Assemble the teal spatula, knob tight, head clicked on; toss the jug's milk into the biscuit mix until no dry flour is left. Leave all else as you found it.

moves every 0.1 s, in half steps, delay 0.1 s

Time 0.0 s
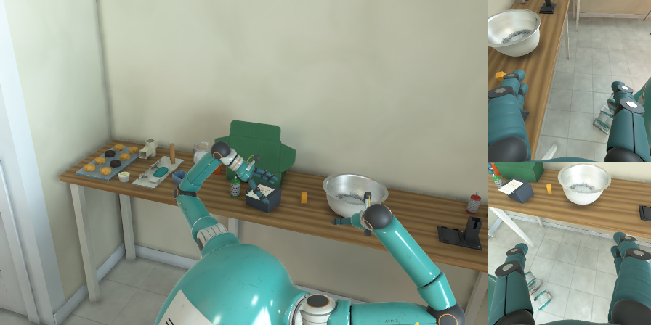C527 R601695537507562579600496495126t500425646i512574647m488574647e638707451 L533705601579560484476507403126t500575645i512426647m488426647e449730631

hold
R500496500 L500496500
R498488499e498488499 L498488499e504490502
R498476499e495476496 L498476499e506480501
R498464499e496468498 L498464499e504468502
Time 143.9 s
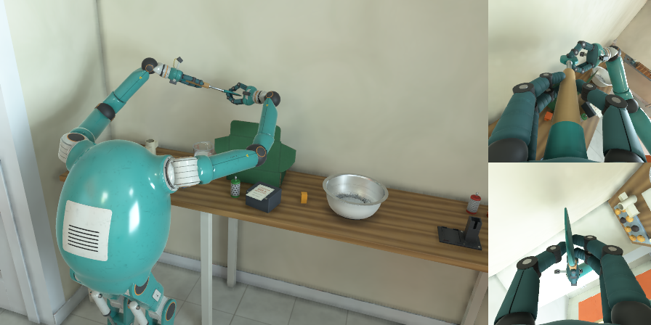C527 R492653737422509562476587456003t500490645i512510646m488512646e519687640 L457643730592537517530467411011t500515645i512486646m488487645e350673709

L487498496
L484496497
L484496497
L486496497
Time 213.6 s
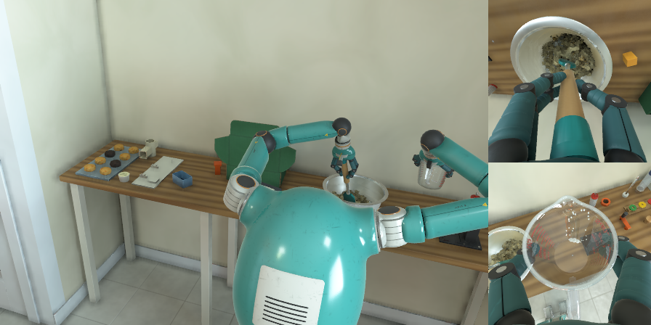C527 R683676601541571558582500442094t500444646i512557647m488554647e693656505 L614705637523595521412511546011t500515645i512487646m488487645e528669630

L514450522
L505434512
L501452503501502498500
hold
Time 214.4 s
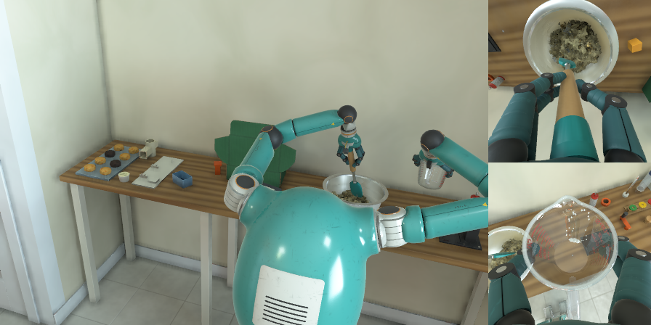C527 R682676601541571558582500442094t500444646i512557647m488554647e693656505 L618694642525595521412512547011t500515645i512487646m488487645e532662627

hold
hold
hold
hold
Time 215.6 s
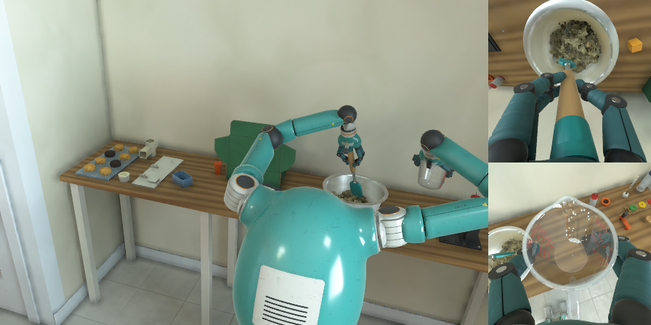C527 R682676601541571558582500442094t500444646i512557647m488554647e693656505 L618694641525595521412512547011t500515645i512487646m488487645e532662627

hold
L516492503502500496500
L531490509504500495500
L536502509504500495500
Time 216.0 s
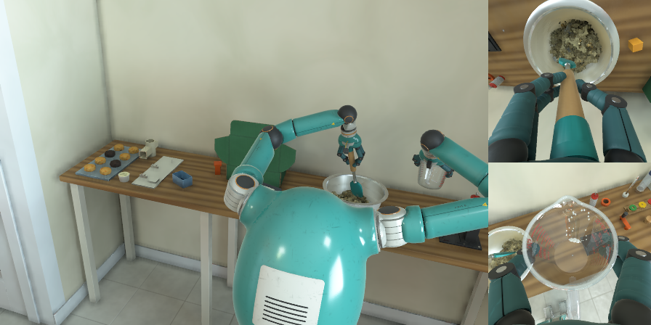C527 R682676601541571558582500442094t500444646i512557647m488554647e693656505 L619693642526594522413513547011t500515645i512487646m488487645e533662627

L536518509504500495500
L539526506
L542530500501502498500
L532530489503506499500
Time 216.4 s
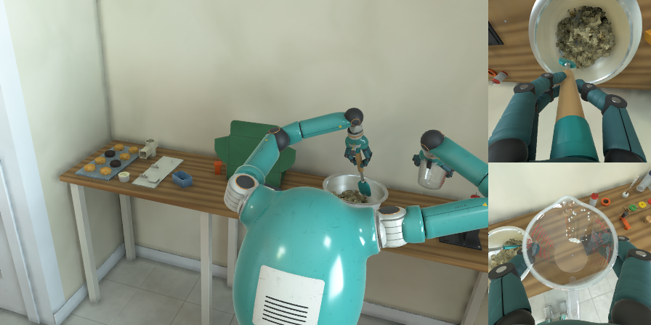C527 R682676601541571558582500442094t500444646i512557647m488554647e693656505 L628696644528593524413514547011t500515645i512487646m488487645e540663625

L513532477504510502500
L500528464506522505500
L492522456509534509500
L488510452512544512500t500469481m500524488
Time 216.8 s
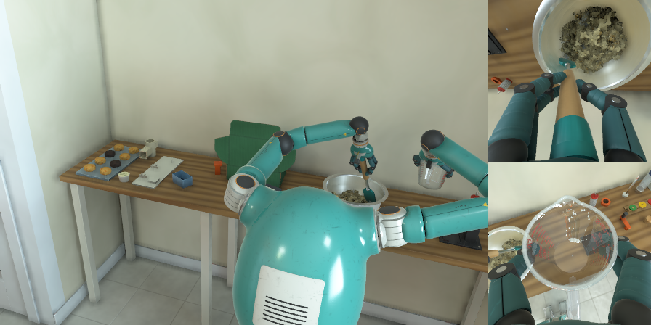C527 R682676601541571558582500442094t500444646i512557647m488554647e693656505 L632703639529593524418511556011t500515645i512487646m488487645e542666624

L483502452513554515500
L476496457514564518500
L468494465513572520500
L463494475515578520500
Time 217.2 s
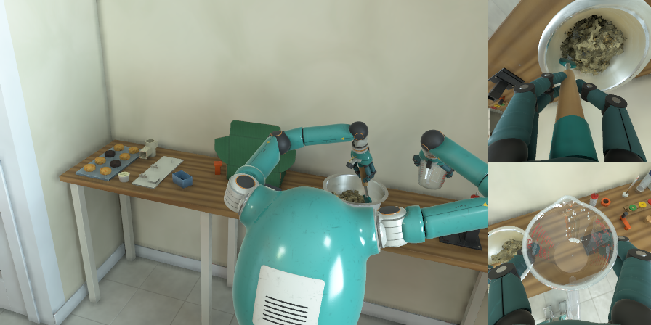C527 R683676601541571558582500442094t500444646i512557647m488554647e693656505 L628704629527594522446496584011t500515645i512487646m488487645e539666625

L460496485516582521500
L457502501516584521500
L455508516515586519500
L458508531518588518500
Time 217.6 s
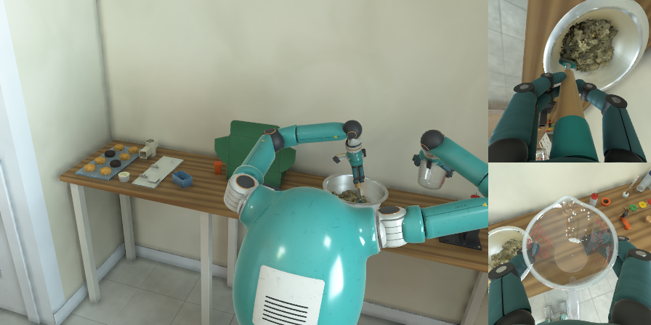C527 R683676601541571558582500442094t500444646i512557647m488554647e693656505 L618704627524596517513480597011t500515645i512487646m488487645e531666629

L465506541520590519500
L475502543523594518500
L483498543523600518500
L493498541525602517500
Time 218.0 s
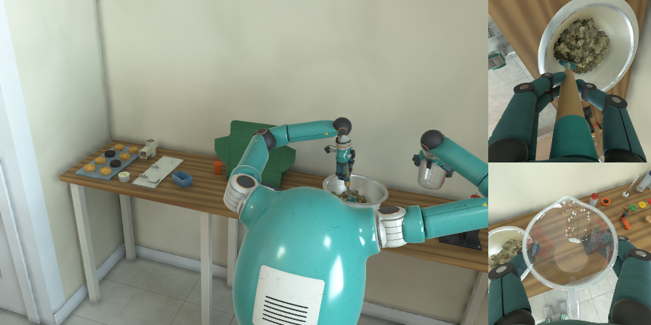C527 R682676601541571558582500442094t500444646i512557647m488554647e693656505 L612705634523596514567474569011t500515645i512487646m488487645e526666630

L500500538528600516500
L507500530528598516500
L513500524528598516500
L517502515528598516500
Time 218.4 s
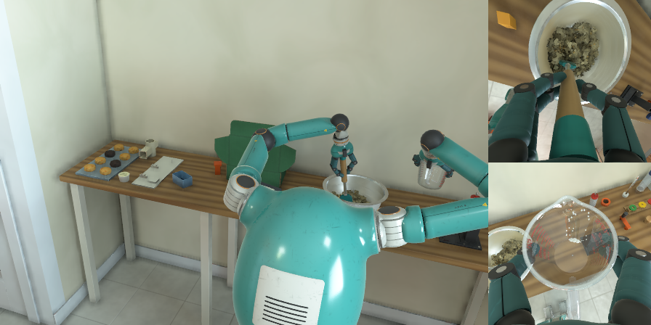C527 R682676601541571558582500442094t500444646i512557647m488554647e693656505 L612705641522597512598478499011t500515645i512487646m488487645e526666630

L520502510529596514500
L521502503529594514500m500523489
L524500496529594514500
L523500489529594514500
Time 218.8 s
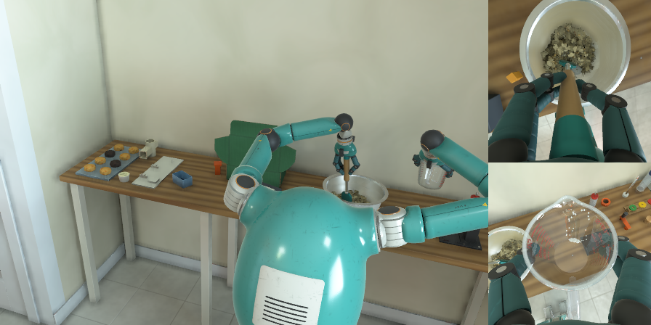C527 R682676601541571558582500442094t500444646i512557647m488554647e693656505 L616706644521597515573495432011t500515645i512487646m488487645e531666629

L520500485526594515500
L517500479526596515500
L514502476526596515500
L510502469527598518500
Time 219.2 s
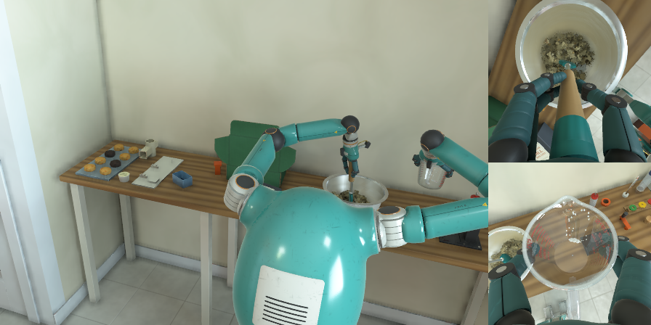C527 R682676601541571558582500442094t500444646i512557647m488554647e693656505 L620706641520596518510516402011t500515645i512487646m488487645e535664627

L507502468526598519500
L508502466523592518500
L510500465518580513500
L514490462514556509500
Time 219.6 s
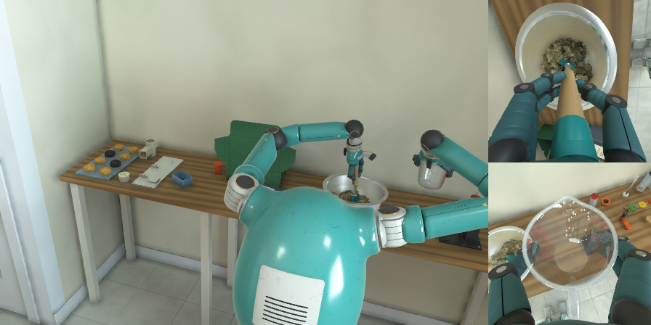C527 R682676601541571558582500442094t500444646i512557647m488554647e693656505 L622706634520596521441529425011t500515645i512487646m488487645e536663626

L513476464506534505500
L507458477501516503500
L495444493
L479440512
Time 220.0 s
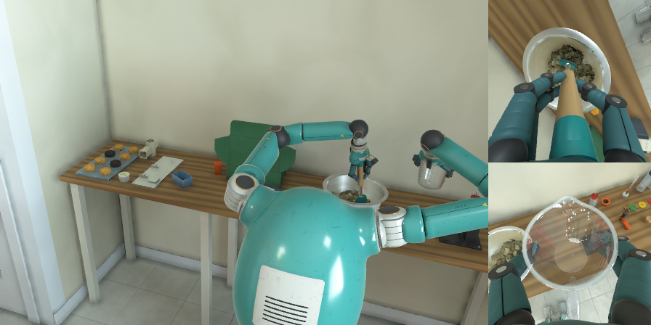C527 R683676601541571558582500442094t500444646i512557647m488554647e693656505 L625700628521595521420529448011t500515645i512487646m488487645e539658624

L471444524
L478466518
hold
hold
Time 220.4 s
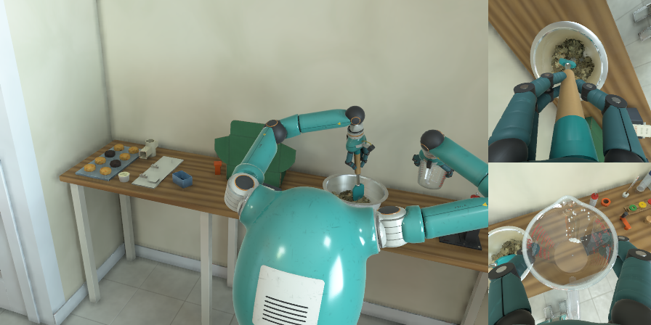C527 R682676601541571558582500442094t500444646i512557647m488554647e693656505 L620691631522595521420530447011t500515645i512487646m488487645e535655624

hold
hold
hold
hold
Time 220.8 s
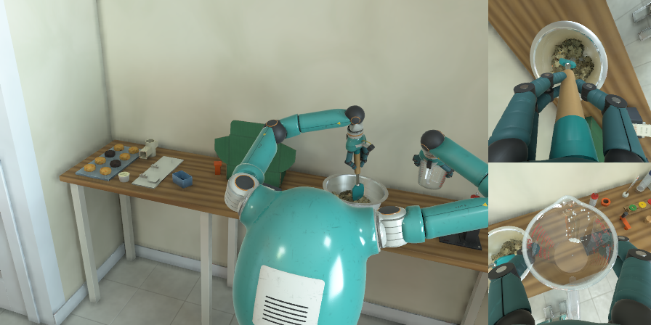C527 R682676601541571558582500442094t500444646i512557647m488554647e693656505 L620691631522595520420529447011t500515645i512487646m488487645e535655624

L500498500
hold
hold
hold
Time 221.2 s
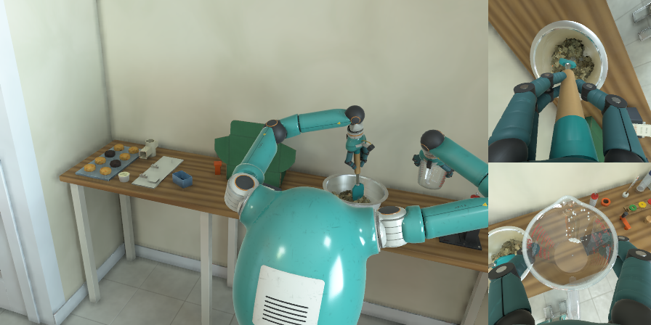C527 R682676601541571558582500442094t500444646i512557647m488554647e693656505 L620691631522595521420529447011t500515645i512487646m488487645e535655624

hold
hold
hold
hold
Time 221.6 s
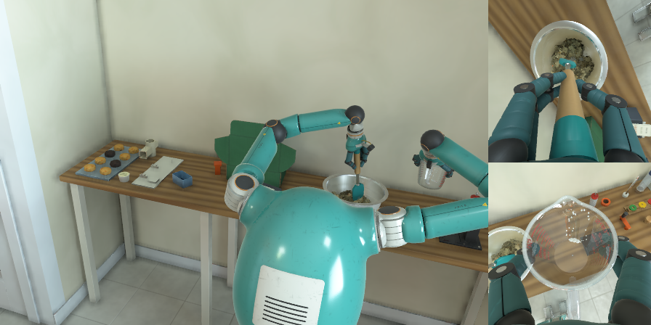C527 R682676601541571558582500442094t500444646i512557647m488554647e693656505 L620691631522595521420529447011t500515645i512487646m488487645e535655624

hold
hold
hold
hold
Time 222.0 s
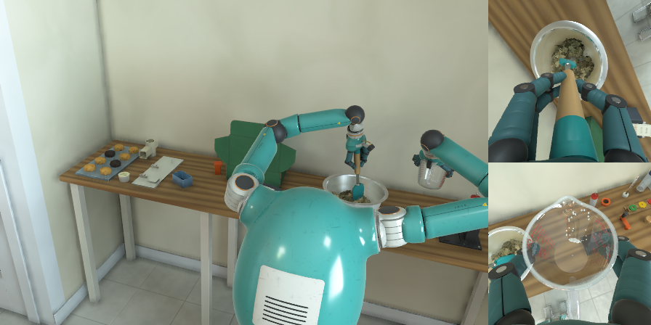C527 R682676601541571558582500442094t500444646i512557647m488554647e693656505 L620691631522595521420529447011t500515645i512487646m488487645e535655624

hold
hold
hold
hold
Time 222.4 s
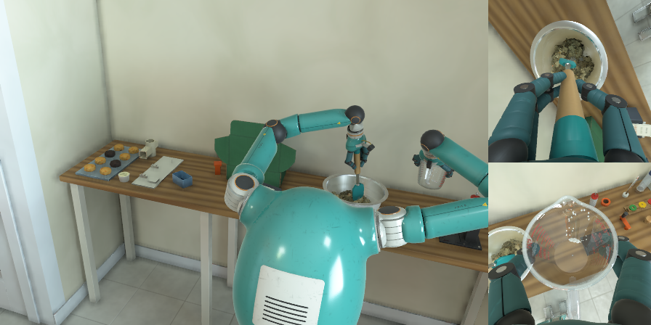C527 R682676601541571558582500442094t500444646i512557647m488554647e693656505 L620691631522595521420529447011t500515645i512487646m488487645e535655624

hold
hold
hold
hold
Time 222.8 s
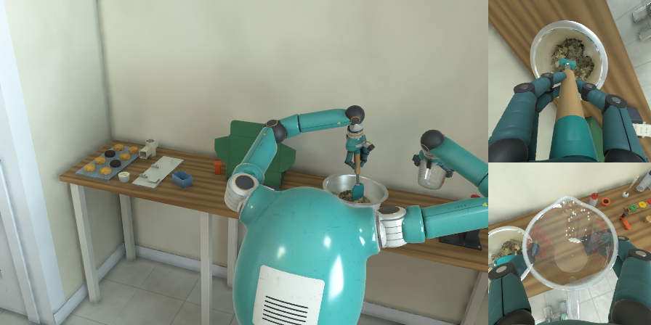C527 R682676601541571558582500442094t500444646i512557647m488554647e693656505 L620691631522595521420529447011t500515645i512487646m488487645e535655624

Li500526486m500522490
L497498501
L475494510499500502500
L448488524498500504500
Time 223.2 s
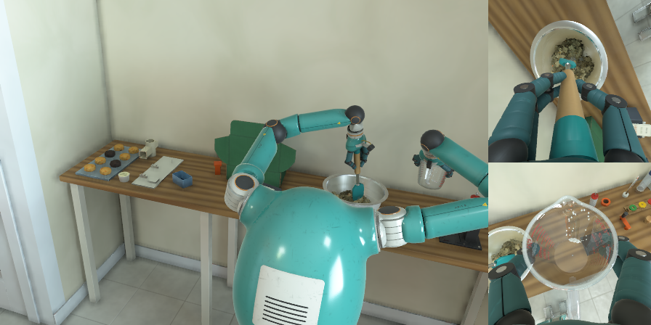C527 R682676601541571558582500442094t500444646i512557647m488554647e693656505 L620691631522595521420529447011t500515645i512487646m488487645e535655624

L432496534498500504500
L430510535496500503500
L430516524496500503500
L435512511497500505500
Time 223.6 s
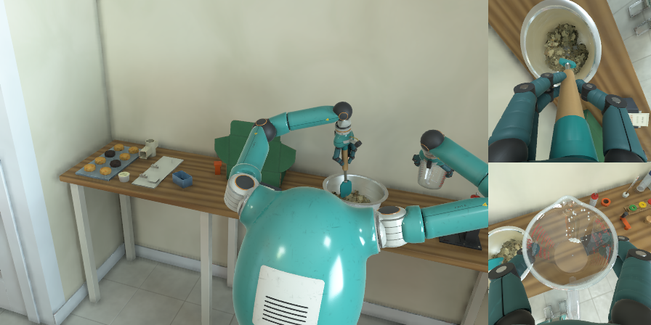C527 R682676601541571558582500442094t500444646i512557647m488554647e693656505 L605691638519596518420526446011t500515645i512487646m488487645e520656629

L456516499
L482524491
L502534487497494501500
L515540487495484502500
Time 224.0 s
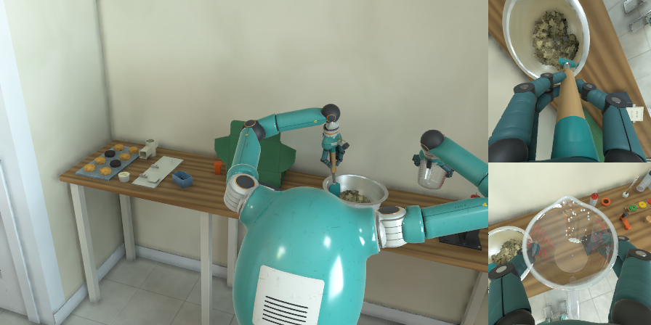C527 R682676601541571558582500442094t500444646i512557647m488554647e693656505 L598695638518597518419525447011t500515645i512487646m488487646e515658630

L534542481490458497500
L550538471484430492500
L551522465480416490500
L542506465481412489500
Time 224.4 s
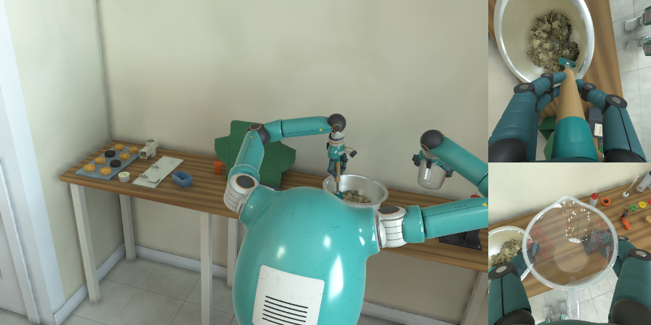C527 R682676601541571558582500442094t500444646i512557647m488554647e693656505 L606704633515598516447521418011t500515645i512487646m488487646e525662629

L535498468482412487500
L534498472482414487500
L536498480483416485500
L539498483484416483500
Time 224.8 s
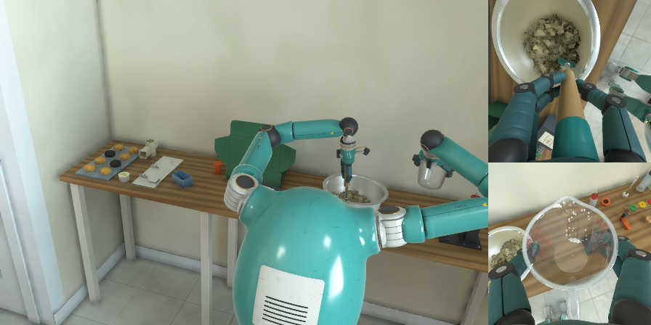C527 R682676601541571558582500442094t500444646i512557647m488554647e693656505 L613704627514598514502514401011t500515645i512487646m488487646e531661627

L540500491484416483500
L539500497484416483500
L538500503483418481500
L538500509484418479500
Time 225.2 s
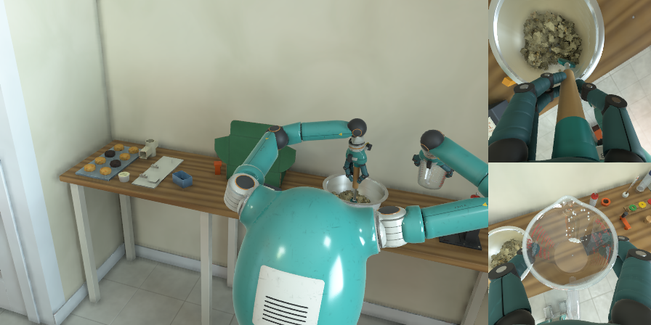C527 R682676601541571558582500442094t500444646i512557647m488554647e693656505 L621704625516598514562501421011t500515645i512487646m488487646e538661625

L536502517484418479500
L531502524485418477500
L525504530485418477500
L522506537483418476500
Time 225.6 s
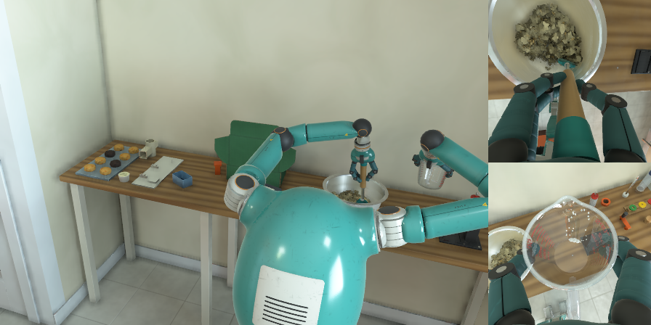C527 R682676601541571558582500442094t500444646i512557647m488554647e693656505 L630704629522596515596481480011t500515645i512487646m488486646e543662623

L512504544481416475500
L505504549481414475500
L496506554481414475500
L485506553479412474500
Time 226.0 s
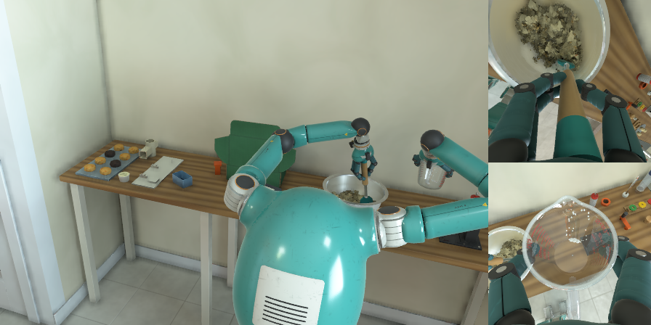C527 R682676601541571558582500442094t500444646i512557647m488554647e693656505 L632705637527595517588469536011t500515645i512487646m488486646e543664623

L477506551478412476500
L468506551477412478500
L460504545478412481500
L455504538477414482500
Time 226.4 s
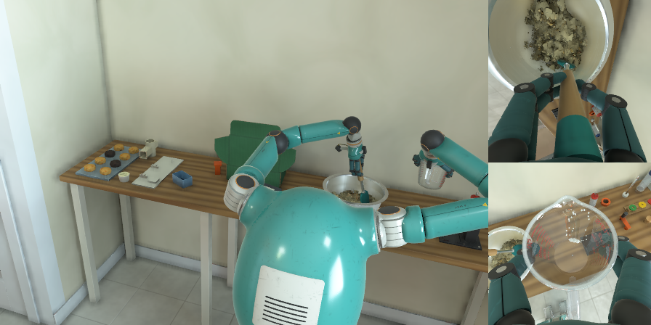C527 R682676601541571558582500442094t500444646i512557647m488554647e693656505 L628706648531593519540469586011t500515645i512487646m488486646e537667627

L450502529477416482500
L447504523477418484500
L447502512477420487500
L447502503476420490500
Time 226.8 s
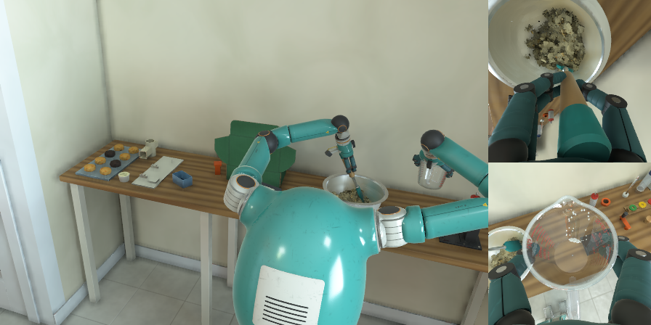C527 R682676601541571558582500442094t500444646i512557647m488554647e693656505 L618707654532592521477485596011t500515645i512487646m488486646e527669630

L450498493474420490500
L456498485476422490500
L459498471481446498500
L462498459488478505500
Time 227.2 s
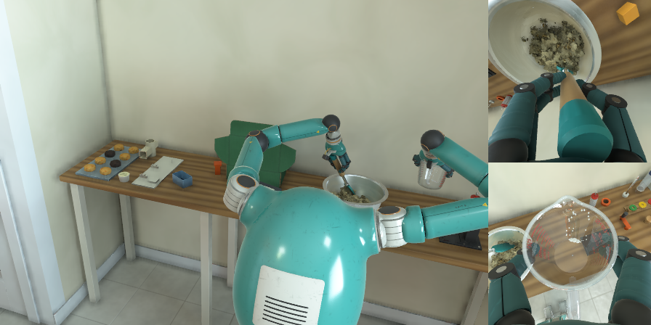C527 R682676601541571558582500442094t500444646i512557647m488554647e693656505 L608707653528593522427506568011t500515645i512487646m488486646e519669632

L482500447494494508500
L506500438497498507500
L530500443
L545500457499502502500i500528484m500524490
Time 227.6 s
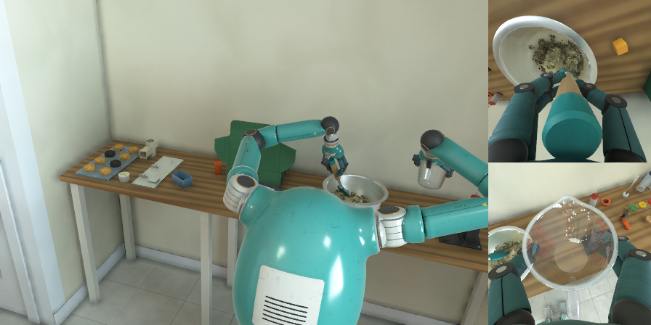C527 R682676601541571558582500442094t500444646i512557647m488554647e693656505 L604707643524595521420508560011t500514644i512486647m488486646e517668632

L545492484500502500500
L538478509501500498500
L523454516502500496500
L511434510
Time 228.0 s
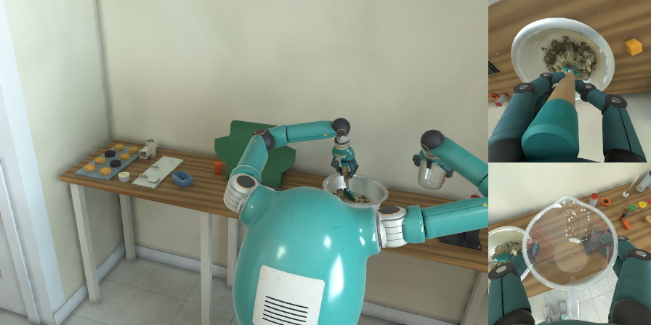C527 R682676601541571558582500442094t500444646i512557647m488554647e693656505 L614704639524595521420507560010t500513643i512486647m488486646e527665630

L504446502
L500478500
hold
Lt500471483i500530483m500525488
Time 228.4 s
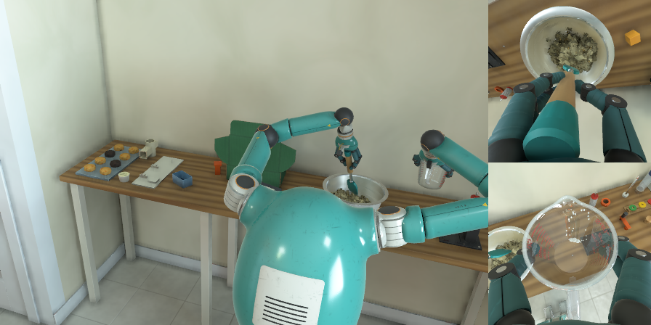C527 R682676601541571558582500442094t500444646i512557647m488554647e693656505 L615695640525594521420507560010t500513643i512486647m488486646e528662629

L498498499
hold
hold
hold
